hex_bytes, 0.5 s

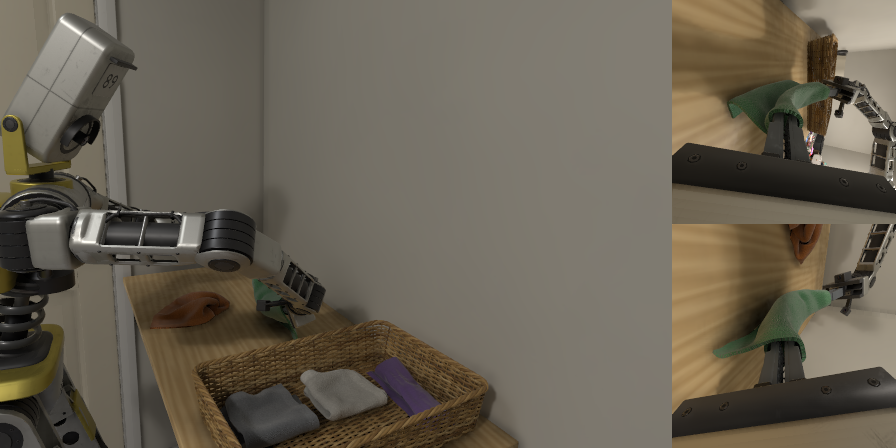R -107 441 1063, -30 45 84, -40 -86 32, 4. L -211 442 1267, 51 42 -75, -3 -86 -50, 4. Base. Camera 532, 1 21 98, 100 -4 0

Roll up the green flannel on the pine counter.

A076CC8B39649167A3FFF5E56D38A39456E3862FAF800800800
